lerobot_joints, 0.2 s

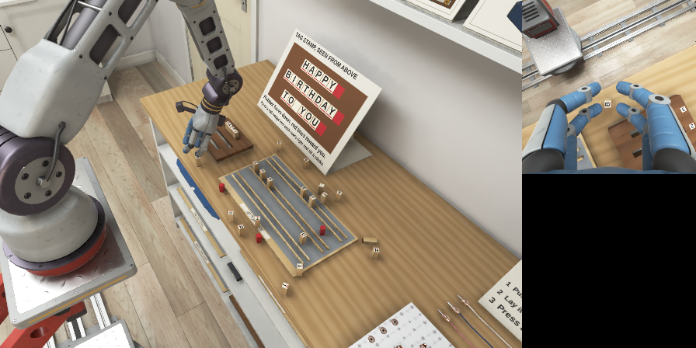R joints -25 53 107 30 41 -67, 582 270 79, -39 18 -90, 42 91 0, 21, tips 18 -19 146, 18 18 147, -18 19 147, -18 -19 147. Torso joints 540. Base. Camera 294 -554 834, 38 59 -72, 85 -53 1
{"j1.pos": -25.2, "j2.pos": 52.8, "j3.pos": 107.0, "j4.pos": 29.9, "j5.pos": 41.4, "j6.pos": -66.6, "grip.pos": 17, "thumb_x.pos": 18.4, "thumb_y.pos": -18.6, "thumb_z.pos": 146.3, "index_x.pos": 18.4, "index_y.pos": 18.5, "index_z.pos": 146.8, "middle_x.pos": -18.4, "middle_y.pos": 18.5, "middle_z.pos": 146.6, "ring_x.pos": -18.4, "ring_y.pos": -18.8, "ring_z.pos": 146.5, "t1.pos": 540.1, "forward.pos": 0.0, "left.pos": 0.0, "turn_left.pos": 0.0}

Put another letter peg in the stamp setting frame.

{"j1.pos": -25.5, "j2.pos": 53.4, "j3.pos": 106.7, "j4.pos": 29.1, "j5.pos": 41.5, "j6.pos": -66.4, "grip.pos": 17, "thumb_x.pos": 18.4, "thumb_y.pos": -18.7, "thumb_z.pos": 146.3, "index_x.pos": 18.4, "index_y.pos": 19.0, "index_z.pos": 146.7, "middle_x.pos": -18.4, "middle_y.pos": 18.1, "middle_z.pos": 146.5, "ring_x.pos": -18.4, "ring_y.pos": -18.9, "ring_z.pos": 146.5, "t1.pos": 540.0, "forward.pos": 0.0, "left.pos": 0.0, "turn_left.pos": 0.0}
